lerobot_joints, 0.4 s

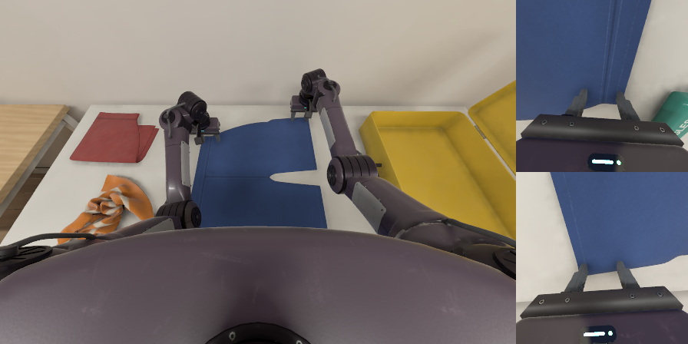R joints 48 1 -3 45 -21 -83 24, 703 -190 21, 17 0 -98, 1 100 0, 54. L joints 25 -5 10 82 -49 -99 40, 586 201 21, 17 -1 -98, 0 100 0, 54. Torso joints 691. Base. Head 0 62. Camera 121 0 602, 47 0 -88, 0 -100 0
{"right_j1.pos": 48.4, "right_j2.pos": 0.7, "right_j3.pos": -3.1, "right_j4.pos": 45.5, "right_j5.pos": -21.5, "right_j6.pos": -83.0, "right_j7.pos": 23.7, "right_grip.pos": 49, "left_j1.pos": 25.2, "left_j2.pos": -4.6, "left_j3.pos": 10.2, "left_j4.pos": 81.8, "left_j5.pos": -48.9, "left_j6.pos": -98.9, "left_j7.pos": 39.7, "left_grip.pos": 49, "t1.pos": 690.7, "forward.pos": 0.0, "left.pos": 0.0, "turn_left.pos": 0.0, "pan.pos": 0.0, "tilt.pos": 62.0}

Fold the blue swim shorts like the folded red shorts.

{"right_j1.pos": 48.7, "right_j2.pos": 0.7, "right_j3.pos": -3.3, "right_j4.pos": 44.7, "right_j5.pos": -21.3, "right_j6.pos": -82.4, "right_j7.pos": 23.6, "right_grip.pos": 49, "left_j1.pos": 25.1, "left_j2.pos": -3.8, "left_j3.pos": 9.4, "left_j4.pos": 80.9, "left_j5.pos": -48.6, "left_j6.pos": -97.7, "left_j7.pos": 40.0, "left_grip.pos": 49, "t1.pos": 690.7, "forward.pos": 0.0, "left.pos": 0.0, "turn_left.pos": 0.0, "pan.pos": 0.0, "tilt.pos": 62.0}
